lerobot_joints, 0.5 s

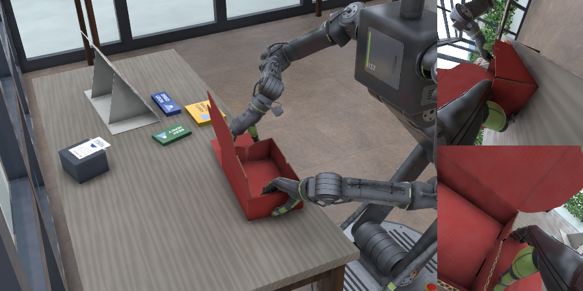R joints 50 40 -65 112 27 -84 68, 487 -150 42, -1 0 -100, 100 -9 -1, 96, tips 16 -14 121, 21 105 124, 4 104 125, -13 105 122, -28 102 104. L joints 27 35 -31 91 83 -56 -87, 521 132 19, 51 -22 -83, 9 98 -20, 5, tips 11 -36 123, 20 -55 123, 3 -56 126, -12 -60 121, -28 -61 109. Torso joints 388. Base. Camera 1037 1166 975, -28 -80 -54, -93 37 -7
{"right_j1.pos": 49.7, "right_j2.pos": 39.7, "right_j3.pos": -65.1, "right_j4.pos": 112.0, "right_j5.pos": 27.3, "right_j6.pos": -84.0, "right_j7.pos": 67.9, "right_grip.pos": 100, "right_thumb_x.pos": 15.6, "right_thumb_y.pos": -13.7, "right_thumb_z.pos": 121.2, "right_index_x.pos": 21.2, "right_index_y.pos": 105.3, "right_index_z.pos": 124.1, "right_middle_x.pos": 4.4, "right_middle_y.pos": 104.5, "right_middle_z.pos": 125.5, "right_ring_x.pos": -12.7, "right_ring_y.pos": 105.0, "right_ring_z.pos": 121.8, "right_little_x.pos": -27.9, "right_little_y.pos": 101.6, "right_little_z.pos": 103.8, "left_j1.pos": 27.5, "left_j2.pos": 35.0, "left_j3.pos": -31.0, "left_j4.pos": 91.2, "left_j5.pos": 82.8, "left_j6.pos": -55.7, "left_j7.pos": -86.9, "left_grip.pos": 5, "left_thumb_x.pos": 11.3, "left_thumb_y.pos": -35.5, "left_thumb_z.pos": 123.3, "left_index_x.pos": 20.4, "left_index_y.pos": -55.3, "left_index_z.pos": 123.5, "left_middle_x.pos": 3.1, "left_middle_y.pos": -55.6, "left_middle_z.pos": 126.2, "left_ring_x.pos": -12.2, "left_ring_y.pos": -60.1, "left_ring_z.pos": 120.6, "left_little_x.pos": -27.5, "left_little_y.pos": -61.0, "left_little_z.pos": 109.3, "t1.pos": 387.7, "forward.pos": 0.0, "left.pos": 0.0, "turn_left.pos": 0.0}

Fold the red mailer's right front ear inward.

{"right_j1.pos": 49.3, "right_j2.pos": 46.2, "right_j3.pos": -62.5, "right_j4.pos": 115.3, "right_j5.pos": 31.0, "right_j6.pos": -82.4, "right_j7.pos": 65.7, "right_grip.pos": 100, "right_thumb_x.pos": 14.9, "right_thumb_y.pos": -11.5, "right_thumb_z.pos": 123.0, "right_index_x.pos": 21.2, "right_index_y.pos": 104.4, "right_index_z.pos": 124.5, "right_middle_x.pos": 4.0, "right_middle_y.pos": 104.2, "right_middle_z.pos": 125.5, "right_ring_x.pos": -12.7, "right_ring_y.pos": 105.2, "right_ring_z.pos": 121.7, "right_little_x.pos": -28.3, "right_little_y.pos": 102.9, "right_little_z.pos": 103.0, "left_j1.pos": 25.9, "left_j2.pos": 34.1, "left_j3.pos": -31.2, "left_j4.pos": 88.7, "left_j5.pos": 83.4, "left_j6.pos": -54.5, "left_j7.pos": -91.2, "left_grip.pos": 0, "left_thumb_x.pos": 16.3, "left_thumb_y.pos": -46.1, "left_thumb_z.pos": 120.3, "left_index_x.pos": 20.3, "left_index_y.pos": -53.4, "left_index_z.pos": 122.8, "left_middle_x.pos": 3.9, "left_middle_y.pos": -48.8, "left_middle_z.pos": 123.4, "left_ring_x.pos": -12.0, "left_ring_y.pos": -60.4, "left_ring_z.pos": 120.3, "left_little_x.pos": -27.1, "left_little_y.pos": -60.2, "left_little_z.pos": 109.3, "t1.pos": 387.7, "forward.pos": 0.0, "left.pos": 0.0, "turn_left.pos": 0.0}
